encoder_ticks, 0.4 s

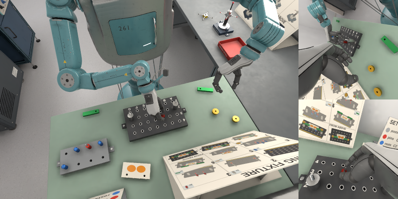R joints 52 15 -75 107 7 -87 106, 471 30 62, 13 39 -91, 94 -34 -1, 13, tips 15 27 124, 15 65 126, 7 44 66. L joints 54 69 -47 109 98 -66 -78, 470 297 161, 42 6 -91, 15 98 13, 38, tips 15 -20 125, 23 -74 125, 6 -73 125. Torso joints 306. Base. Camera 759 -77 719, -50 9 -86, 25 97 -4
2637,2222,1196,3267,2133,1057,3256,13,15,27,124,15,65,126,7,44,66,2664,2835,1517,3288,3160,1298,1162,38,15,-20,125,23,-74,125,6,-73,125,306,0,0,2048

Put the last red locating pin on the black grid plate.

2697,2276,1191,3369,2147,997,3195,13,15,27,124,15,66,126,7,44,73,2663,2834,1516,3287,3159,1299,1161,39,15,-20,125,23,-74,125,6,-74,125,307,0,0,2048
